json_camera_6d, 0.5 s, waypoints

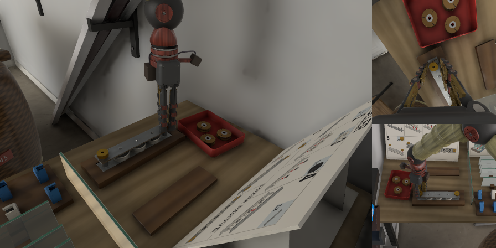R -60 -11 640, -5 83 56, 38 53 -76, 36. Camera 418, 5 -83 -56
{"arm": {"position": [-0.060, -0.011, 0.640], "rotation": [0.924, -0.174, 0.340, 0.379, 0.532, -0.757], "gripper": 0.036}}

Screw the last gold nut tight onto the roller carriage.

{"arm": {"position": [-0.069, -0.064, 0.604], "rotation": [0.924, -0.174, 0.340, 0.379, 0.532, -0.757], "gripper": 0.069}}
